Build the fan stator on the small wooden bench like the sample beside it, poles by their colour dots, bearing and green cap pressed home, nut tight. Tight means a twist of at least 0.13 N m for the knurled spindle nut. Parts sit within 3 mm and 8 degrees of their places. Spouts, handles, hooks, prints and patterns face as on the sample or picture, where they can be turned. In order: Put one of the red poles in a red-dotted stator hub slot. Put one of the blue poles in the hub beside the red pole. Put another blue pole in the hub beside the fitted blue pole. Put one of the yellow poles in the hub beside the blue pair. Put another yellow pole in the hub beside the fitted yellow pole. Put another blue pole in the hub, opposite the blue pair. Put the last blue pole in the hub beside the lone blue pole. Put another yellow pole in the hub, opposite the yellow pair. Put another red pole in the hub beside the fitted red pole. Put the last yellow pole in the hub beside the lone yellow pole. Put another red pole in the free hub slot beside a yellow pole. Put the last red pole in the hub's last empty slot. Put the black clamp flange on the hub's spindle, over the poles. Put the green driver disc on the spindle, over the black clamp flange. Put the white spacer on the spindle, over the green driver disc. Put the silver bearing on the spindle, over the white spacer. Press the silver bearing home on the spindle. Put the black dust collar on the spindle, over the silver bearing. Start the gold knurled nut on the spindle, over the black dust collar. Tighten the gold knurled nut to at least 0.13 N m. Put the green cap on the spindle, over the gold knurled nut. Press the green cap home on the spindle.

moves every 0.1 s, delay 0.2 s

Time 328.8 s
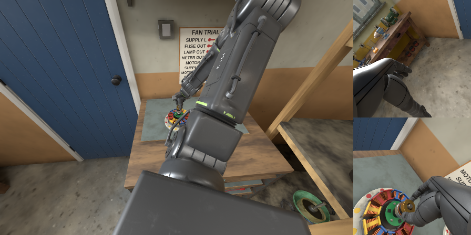C543 R508608388499600500468500595013t512521604i512557606m506538553r492535548l482534543e548505332 L382586195500600500597500476081t513510603i518411604m503410605r489410602l476412586e447515132 E425543

R502499498500570499500
R502499498500570500500
R501499497499570500500
R501499497499570500500e477521523
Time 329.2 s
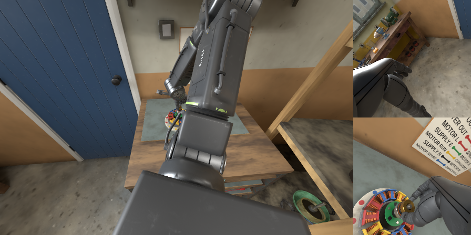C543 R509608388500600501544499590014t513520605i513556606m506538553r491535547l482535543e533503336 L382586195500600500597500476081t513510603i518411604m503410605r489410602l476412586e447515132 E425543

R501499497499570500500e473520521
R501499497499570499500e461515516
R501498497499565499500e453511511
R500498497500556500500i501492497r500501500e457509507
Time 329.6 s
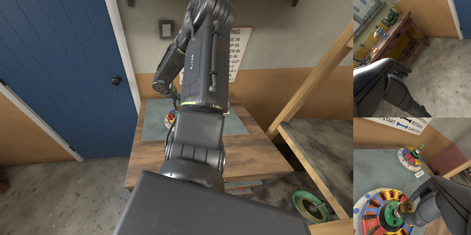C543 R509608388500600500595500532014t513520605i513556605m506538553r491535547l482535543e525508343 L382586194500600500597500476081t513510603i518411604m503410605r489410602l476412586e447515131 E425543

R500498498501542500500t500506499i500496499e469508505
R500499499501526501500t499500500i500500501r500499500
R501499499500506501500t500499500i500501500r500499500
R501499499500486501500t500498500i500501500
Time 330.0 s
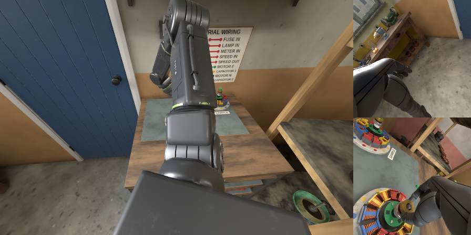C543 R509608387501600500596499472015t513519605i513556605m506538553r491536547l482535543e512512346 L382586194500600500597500476081t513510603i518411604m503410605r489410602l476412586e448515131 E425543

R501499499500466500500t500498500i500502500
R500499499500450500500t500498500i500503500
R501499498500440500500t500496500i500505500m500499504r500500501l500500501e513479484
R501499498500435500500t500498500m500500505r500499505l501498503e535483487
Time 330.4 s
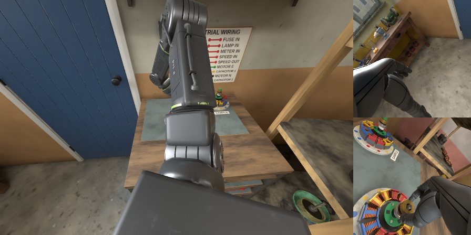C543 R509608388500600500599500488018t513517605i513558606m506538553r491535547l482535543e510511345 L382586194500600500597500476081t513510603i518411604m503410605r489410602l476412586e447515131 E425543

R500499498500433500500m500500505l500498504e552490489
R500500499500433501500t500501500m500500505l500499502e557494488
R499500500500432501500m500500504r500500502l500500501e555496486
R498499500500432500500m500500503r500500502l501500501
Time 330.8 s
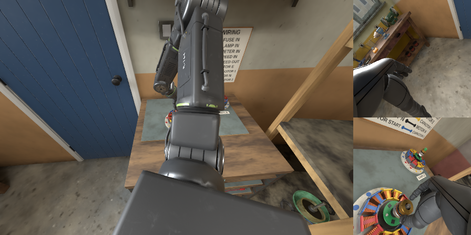C543 R510608388501600500583500556023t513515605i513563606m506537558r491534552l482533546e519505341 L382586195500600500597500476081t513510603i518411604m503410605r489410602l476412586e447515132 E425543

R498499499500433500500
R499500498500433500500r500500502l500500501
R501500498500433500500m500500501l500500501
R502500498500433500500l500500501
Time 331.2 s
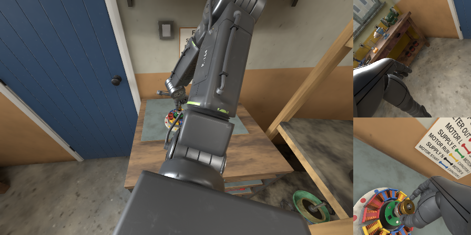C543 R508608388500600500522500598022t513515605i513563606m506537562r491534554l482533548e535503336 L382586195500600500597500476081t513510603i518411604m503410605r489410602l476412586e447515132 E425543

R503499499500433500500l500500501
R502499499500433500500l500500501
R502499500500432500500
R502500499500432501500l501500501
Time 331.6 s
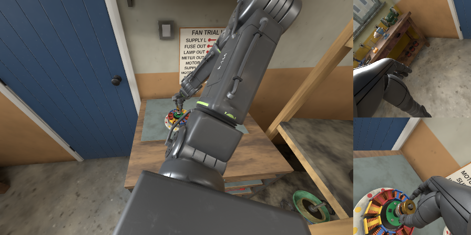C543 R508608388500600500449500586022t513515605i513563606m506537562r491534555l482533549e548506332 L382586195500600500597500476081t513510603i518411604m503410605r489410602l476412586e447515132 E425543

R502500499500433501500e514532515
R502500499500433501500
R502499499500438500500
R502499499500446500500
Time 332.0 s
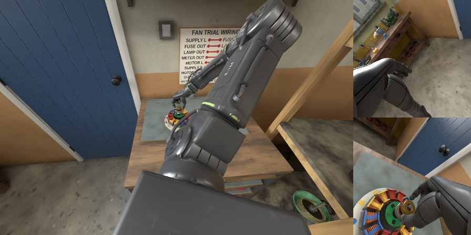C543 R508608388500600500404500527022t513515605i513563606m506537562r491534555l482533550e556514334 L382586195500600500597500476081t513510603i518411604m503410605r489410602l476412586e447515132 E425543

R501499499499459500500t499506500i499493500
R501499498499475500500
Rt500506500i500493500
R501499498500496500500t500501499i500496499
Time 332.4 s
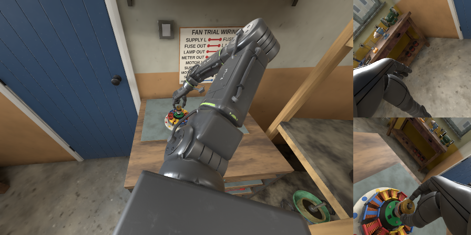C543 R509608388500600500405500469017t513518605i513559606m506537562r491534555l482533550e555523341 L382586195500600500597500476081t513510603i518411604m503410605r489410602l476412586e447515131 E425543

Rt500505499i501492498m500500499
Rt501510498i502488497m500500497r500500498l500500498
Rt501509498i502490497
Rt501505499i501493499m500500497r500500497l500500498
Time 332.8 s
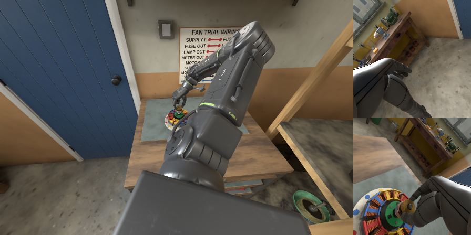C543 R509608387500600500407500463015t512520605i512557606m506537562r491534555l482533550e554524342 L382586195500600500597500476081t513510603i518411604m503410605r489410602l476412586e447515132 E425543

R501499499500502500500m500500497l500500498
R501499499500512500500r500500498
R501499499500526500500i501493498r500501498l500501499
R501499499500543500500
R501499499500555500500t501507499i501492498
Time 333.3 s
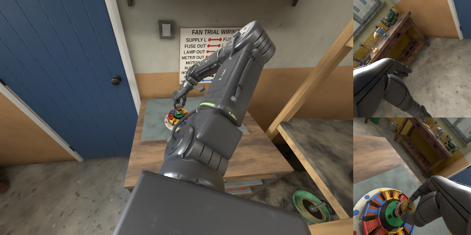C543 R509608387500600500406500466014t513520605i512557606m506537557r492534552l482533547e554524342 L382586195500600500597500476081t513510603i518411604m503410605r489410602l476412586e447515132 E425543

R501498499500563500500t501508498i501492498m500500499l500500499
R501498498500567500500t501509498i501491498m500500498r500501498
R502498498501568500500t502510498i501490498m500500498l500501498
R502499498501568500500t502511497i501489497m500500498r500501498
